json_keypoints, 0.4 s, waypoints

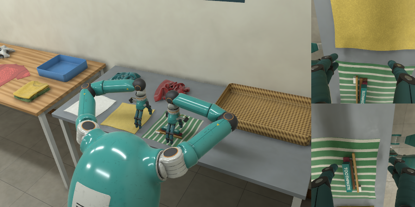R 425 -64 61, 1 0 -100, -100 -1 -1, 121, tips 0 -70 146, 12 68 147, -12 68 147. L 470 162 58, 1 0 -100, 100 0 1, 119, tips 0 69 146, 12 -67 146, -12 -67 147. Base. Camera -703 -715 1153, 69 46 -56, 50 -86 -10
{"right": {"points": [424.2, -64.6, 181.2, 495.7, -63.7, 61.9, 354.7, -64.7, 60.6], "thumb": [0.0, -70.1, 146.0], "index": [11.5, 68.3, 146.8], "middle": [-11.5, 67.6, 146.8]}, "left": {"points": [468.5, 161.2, 178.3, 538.9, 161.7, 59.0, 400.3, 161.4, 57.7], "thumb": [0.0, 68.7, 145.5], "index": [11.5, -66.6, 146.5], "middle": [-11.5, -67.2, 146.6]}, "base": [0.0, 0.0, 0.000]}

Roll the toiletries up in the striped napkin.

{"right": {"points": [418.8, -64.8, 179.2, 482.3, -63.9, 59.7, 357.3, -64.9, 58.7], "thumb": [0.0, -62.3, 146.1], "index": [11.5, 61.3, 146.6], "middle": [-11.5, 61.0, 146.6]}, "left": {"points": [457.1, 146.1, 178.3, 520.4, 145.6, 58.9, 396.1, 145.2, 57.7], "thumb": [0.0, 63.2, 145.6], "index": [11.5, -57.6, 146.6], "middle": [-11.5, -58.4, 146.7]}, "base": [0.0, 0.2, 0.000]}
